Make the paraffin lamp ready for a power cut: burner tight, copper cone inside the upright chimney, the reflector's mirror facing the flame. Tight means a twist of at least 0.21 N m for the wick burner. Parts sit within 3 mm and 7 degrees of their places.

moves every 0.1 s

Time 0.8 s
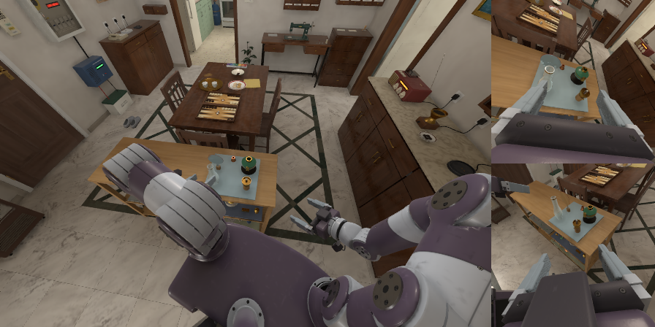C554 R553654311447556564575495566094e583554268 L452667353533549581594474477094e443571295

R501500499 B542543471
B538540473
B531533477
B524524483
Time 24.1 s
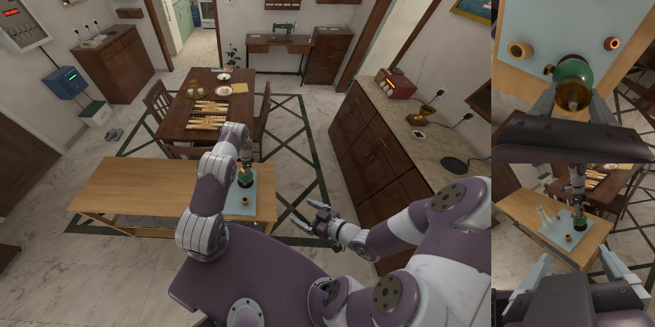C554 R552655311447556564575496566094e581555269 L498714394500600499487501599059e488600354

L500499499500553500500
L500499499500553500500
L500499499500553500500
L500499499500553500500
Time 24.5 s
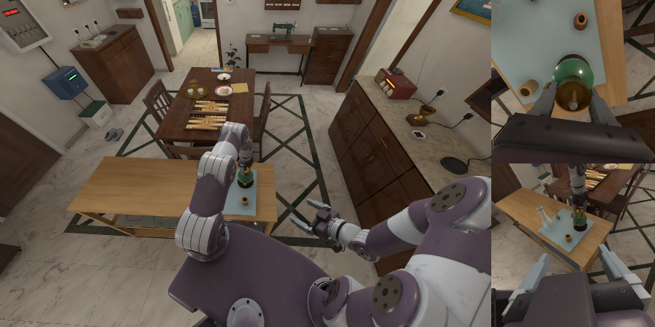C554 R553655311447556564575496566094e581555269 L498714394500600500560501580059e488600354

L500499499500553500500
Re500500499 L500499499500553500500e501499503
L500499499500553500500
L500499499500550500500
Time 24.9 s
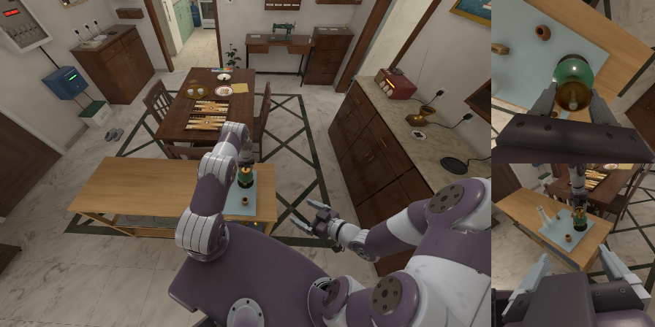C554 R553656311447556564575496566094e581555269 L498714394500600499599500515059e488600355

L500499499500531500500
L500499499500512500500
hold
hold
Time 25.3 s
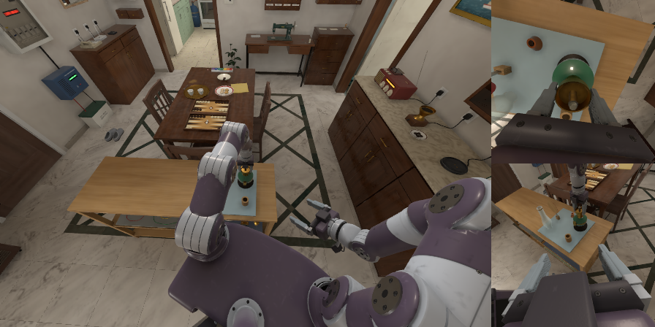C554 R553656311447556564575496566094e580555269 L498714394500600499600500496059e488600355

L500499499500500500515
hold
hold
hold
L500499499500496500500
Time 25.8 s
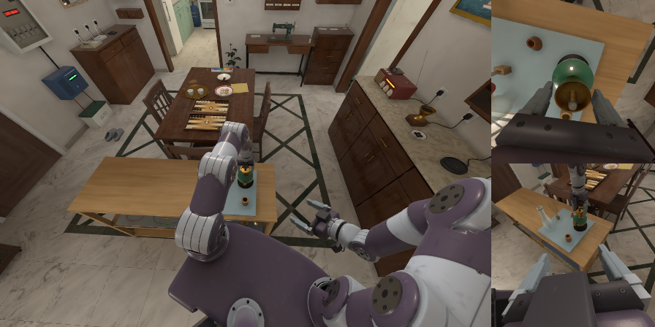C554 R552656311447556564575496566094e580555269 L498714394500600499600500496074e488600355

L500499499500478500500
L500499499500459500500
L499499499500449500500
L499499499500447500500
